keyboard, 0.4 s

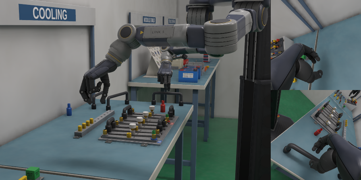R 180 343 1985, 0 100 0, -19 0 -98, 27, tips 15 26 124, 23 68 125, 7 68 125, -10 40 66, -21 39 59. L -131 242 1179, 0 100 -1, 97 0 24, 26, tips 15 -26 124, 24 -67 126, 7 -68 126, -9 -40 65, -22 -38 59. Base. Camera 440, 0 18 98, 100 0 0

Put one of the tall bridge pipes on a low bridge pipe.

R> s1
